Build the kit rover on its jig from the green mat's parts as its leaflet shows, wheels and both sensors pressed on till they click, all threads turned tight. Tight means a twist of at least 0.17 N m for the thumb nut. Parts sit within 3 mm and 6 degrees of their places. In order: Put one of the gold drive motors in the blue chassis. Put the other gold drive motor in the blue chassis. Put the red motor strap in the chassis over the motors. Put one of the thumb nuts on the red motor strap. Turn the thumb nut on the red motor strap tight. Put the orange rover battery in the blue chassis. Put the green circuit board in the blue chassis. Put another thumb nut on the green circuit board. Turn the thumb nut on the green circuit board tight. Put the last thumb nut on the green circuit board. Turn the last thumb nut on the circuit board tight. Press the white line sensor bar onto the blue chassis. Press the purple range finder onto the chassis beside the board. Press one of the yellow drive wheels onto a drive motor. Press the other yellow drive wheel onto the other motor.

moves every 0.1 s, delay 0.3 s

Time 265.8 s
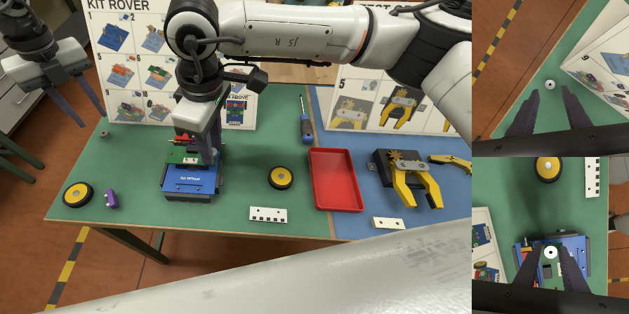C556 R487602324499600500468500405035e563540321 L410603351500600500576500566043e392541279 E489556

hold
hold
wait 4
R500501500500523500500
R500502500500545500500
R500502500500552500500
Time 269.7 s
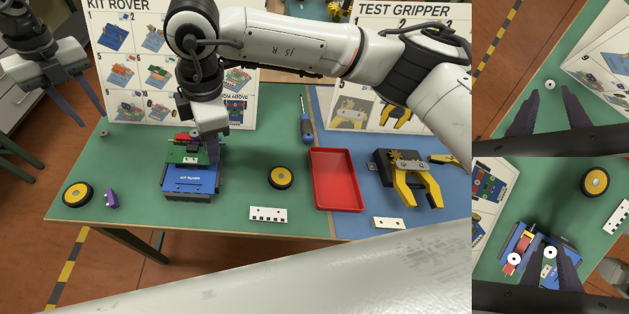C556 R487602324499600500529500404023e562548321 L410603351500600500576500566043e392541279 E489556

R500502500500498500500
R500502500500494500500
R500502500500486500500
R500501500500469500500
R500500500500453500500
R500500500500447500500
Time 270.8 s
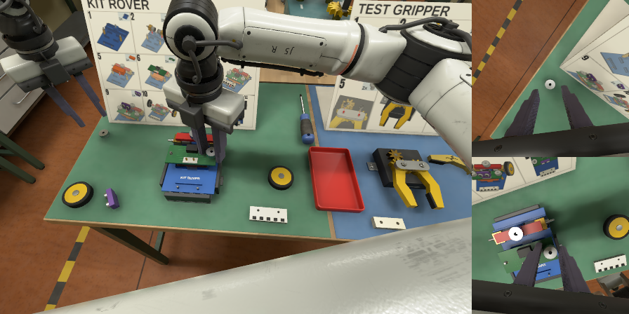C556 R487603324500600499591500459033e562546321 L410603351500600500576500566043e392541279 E489556

R500500500500445500500
R500500500500445500500
R500500500500446500500
R500500500500446500500
R500500500500445500500
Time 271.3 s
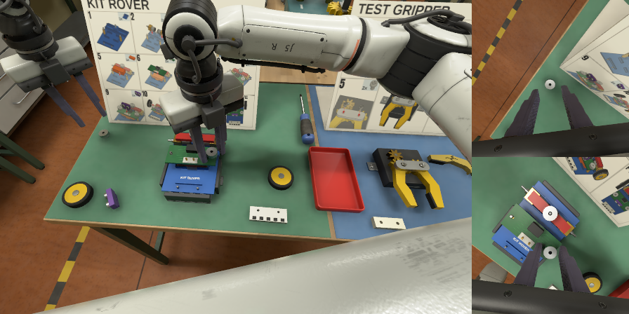C556 R487603324500600499581500559033e562544321 L410603351500600500576500566043e392541279 E489556

R500499500500445500500
R500500500500446500500
R500500500500446500500
R500500500500445500500
R500500500500445500500
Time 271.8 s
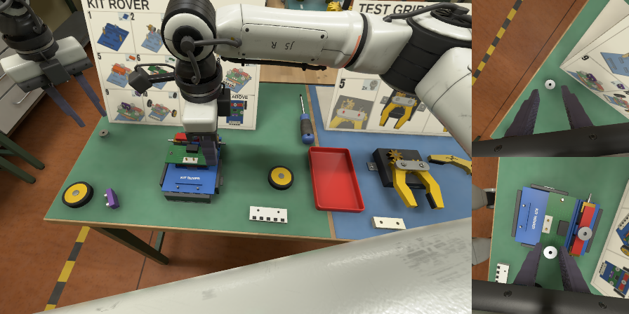C556 R487603324501600500489500599033e562542321 L410603351500600500576500566043e392541279 E489556

R500500500499446500500
R500500500499446500500
R500500501500445500500
R500500500500445500500
R500500500500446500500
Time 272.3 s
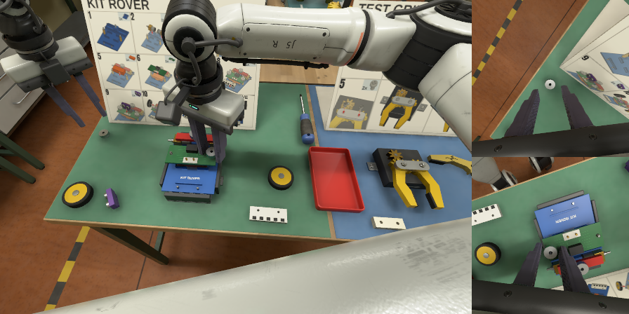C556 R487603324500600500409500541033e562541321 L410603351500600500576500566043e392541279 E489556

R500500500500446500500
R500500500500446500500
R500500500500449500467
R500500500500469500500
hold
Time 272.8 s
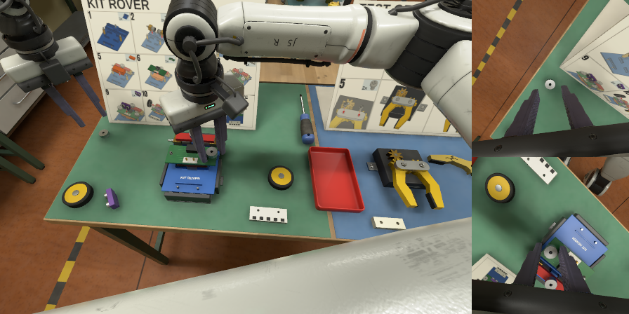C556 R487603324500600500419500442033e562540322 L410603351500600500576500566043e392541279 E489556

R500500500501506500500
R500500500501515500500
R500500500500531500500
R500500500500547500500
R500500500500554500500
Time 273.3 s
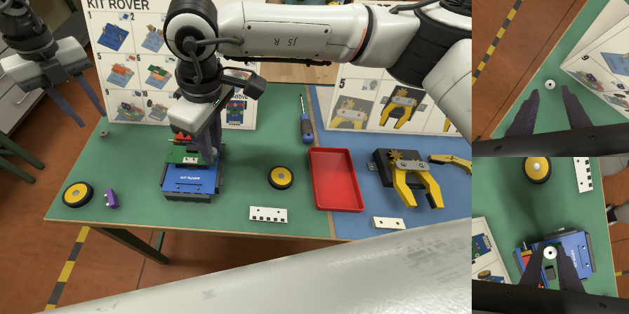C556 R487603324500600500452500413024e562540322 L410603351500600500576500566043e392541279 E489556

R500500500500555500500
R500500500500554500500
R500500500500554500500
R500500500500555500500
R500500500500555500500
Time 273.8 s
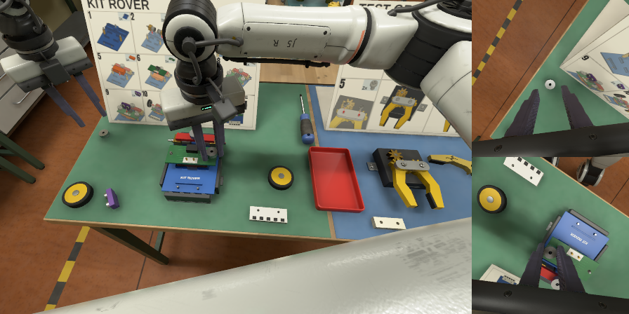C556 R487603324500600501402500478024e562540322 L410603351500600500576500566043e392541279 E489556

R500500500500554500500
R500500500500554500500
R500500500500555500500
R500500500500555500500
R500500500500555500500
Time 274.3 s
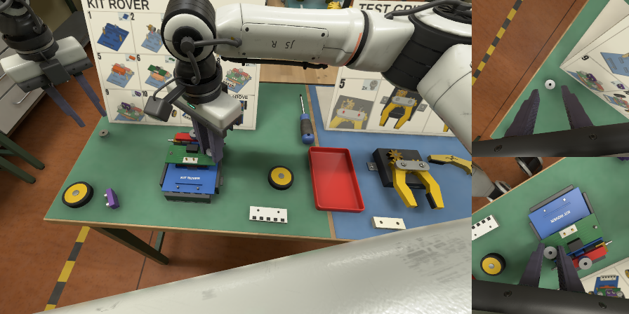C556 R487603324501600500431500573024e562541321 L410603351500600500576500566043e392541279 E489556

R500500500500554500500
R500500500500554500500
R500500500500555500500
R500500500500555500500
R500500500500554500500
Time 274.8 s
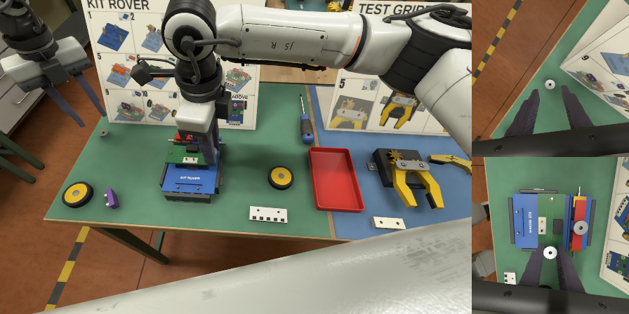C556 R487603324501600500529500596024e562543321 L410603351500600500576500566043e392541279 E489556

R500500500500554500500
R500500500500555500500
R500500500500555500500
R500500500500554500500
R500500500500554500500
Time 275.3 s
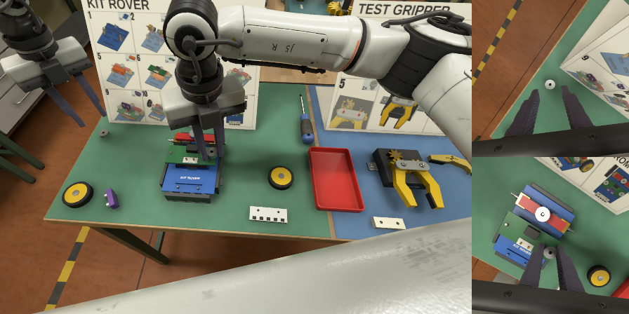C556 R487603324500600499597500523024e562545321 L410603351500600500576500566043e392541279 E489556

R500500500500555500500
R500500500500555500500
R500500500500551500500
R500500500500531500500
R500500500500511500500
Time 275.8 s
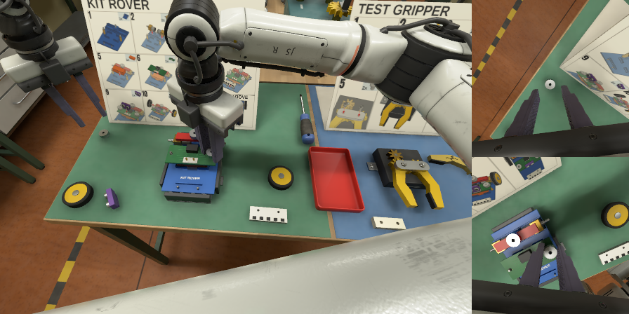C556 R487603324499600500569500427024e562547321 L410603351500600500576500566043e392541279 E489556

hold
hold
R500500500500499500510
R500500500500498500509
R500500500500493500500
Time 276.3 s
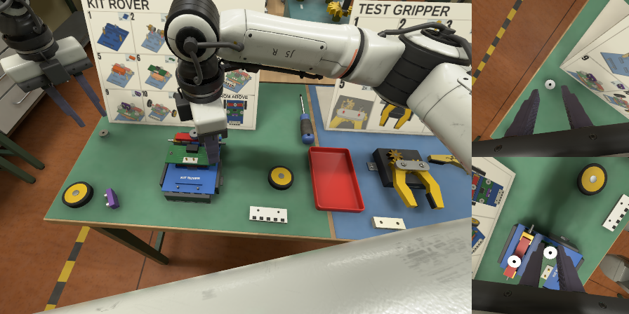C556 R487603324499600500526500403024e562548321 L410603351500600500576500566043e392541279 E489556

R500499500500485500500
R500499500500470500500
R500500500500456500500
R500500500500451500500
R500500500500450500500
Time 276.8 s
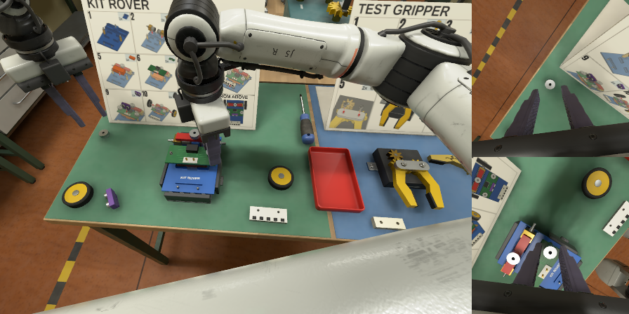C556 R487603324499600500538500407033e562547321 L410603351500600500576500566043e392541279 E489556

R500500500500449500500
R500500500500449500500
R500500500500449500500
R500500500500449500500
R500500500500450501500
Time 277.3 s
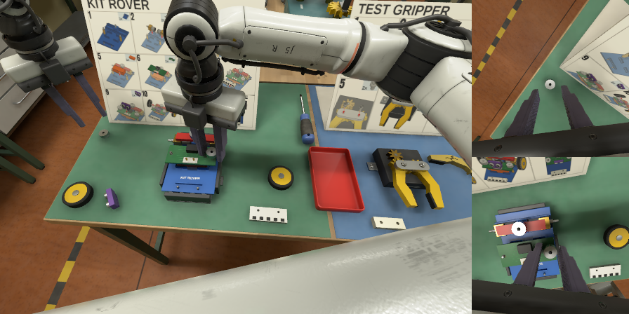C556 R487603324500600499596500473033e562545321 L410603351500600500576500566043e392541279 E489556

R500500500500450501500
R501500500500449500500
R500500500500449500500
R499500500500450500500
R500500500500450500500
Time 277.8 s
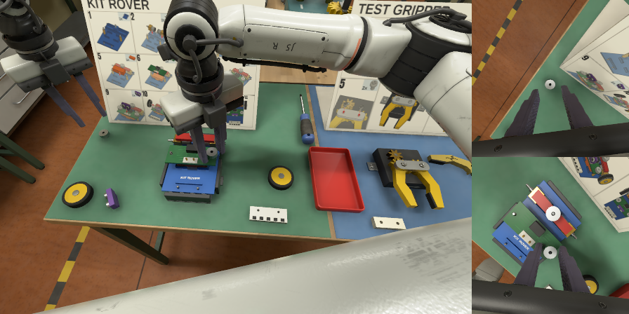C556 R487603324500600499577501564033e562544321 L410603351500600500576500566043e392541279 E489556

R500500500500449500500
R500500500500449500500
R500500500500450500500
R500500500500450500500
R500500500500449500500
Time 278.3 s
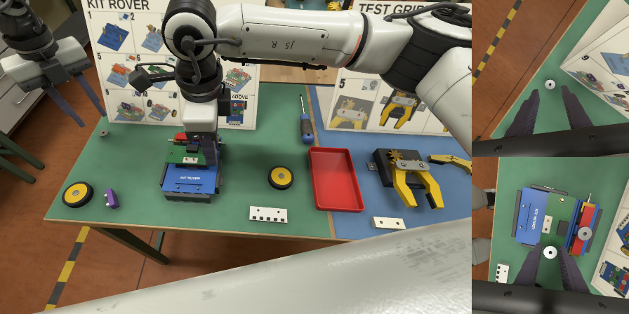C556 R487603324501600500490500600033e562542321 L410603351500600500576500566043e392541279 E489556

R500500500500449500500
R500500500500449500500
R500500500500449500500
R500500500500450500500
R500500500500450500500
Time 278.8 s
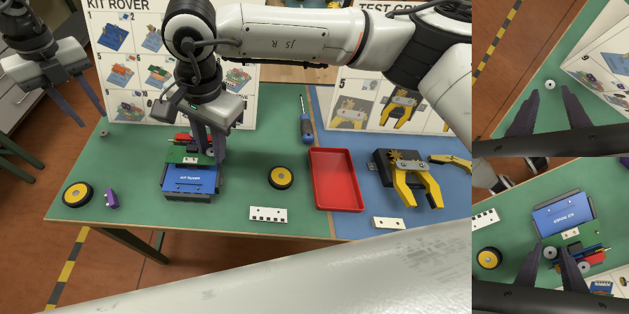C556 R487603324500600500412500548033e562541321 L410603351500600500576500566043e392541279 E489556

R500500500500449500500
R500500500500449500500
R500499500500450500500
R500499500500453500467
R500500500500471500500
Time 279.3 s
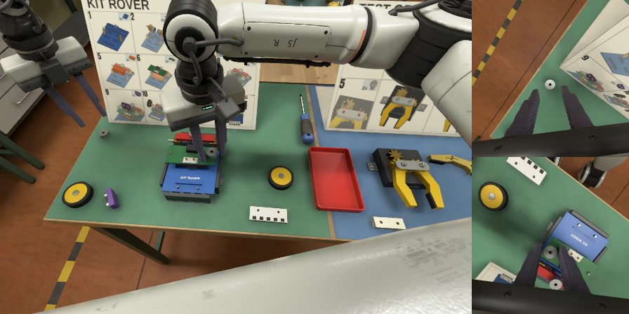C556 R487603324500600501411500454033e562540322 L410603351500600500576500566043e392541279 E489556

R500500501500492500500
R500500500500506500500
R500500500500516500500
R500500500500532500500
R500500500500547500500
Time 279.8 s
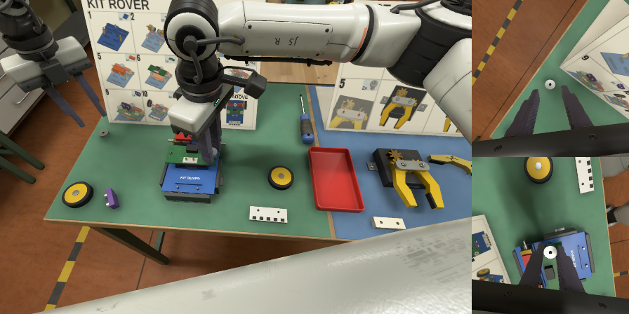C556 R487602324499600500456500410024e563539322 L410603351500600500576500566043e392541279 E489556

R500500500500553500500
R500500500500554500500
R500500500500554500500
R500500500500555500500
R500500500500555500500
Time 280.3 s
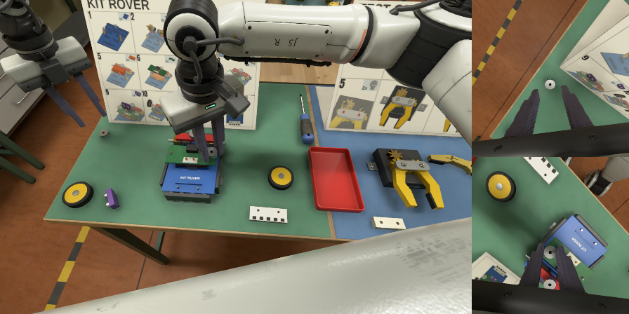C556 R487602324500600501410500457024e563540322 L410603351500600500576500566043e392541279 E489556

R500500500500554500500
R500500500499554500500
R500500500499555500500
R500500500500555500500
R500500500500554500500
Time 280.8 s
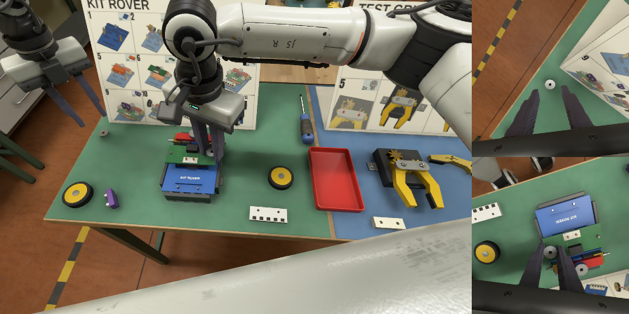C556 R487603324500600501418500557024e562541321 L410603351500600500576500566043e392541279 E489556

R500500500500554500500
R500500500500555500500
R500500500500555500500
R500500500500555500500
R500500500500554500500
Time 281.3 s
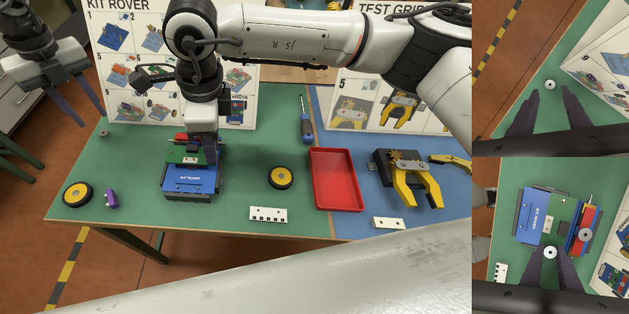C556 R487603324500600500507500600023e562542321 L410603351500600500576500566043e392541279 E489556

R500500500500554500500
R500500500500555500500
R500500500500555500500
R500500500500554500500
R500500500500554500500
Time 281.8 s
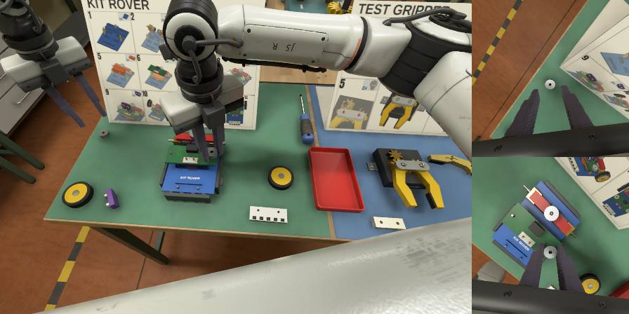C556 R487603324500600500590500543023e562544321 L410603351500600500576500566043e392541279 E489556

R500500500500555500500
R500500500500555500500
R500500500500554500500
R500500500500551500500
R500500500500532500500
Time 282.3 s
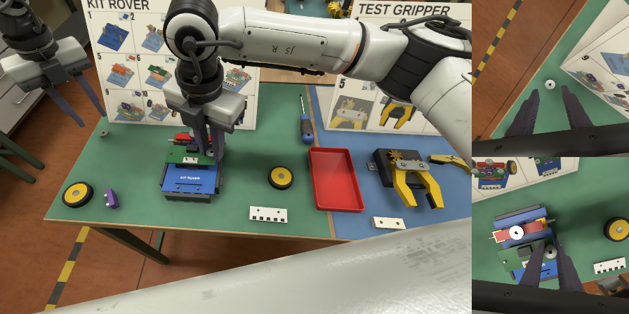C556 R487603324500600500583500444023e562546321 L410603351500600500576500566043e392541279 E489556

hold
hold
hold
R500500500500500500510
R500500500500498500500
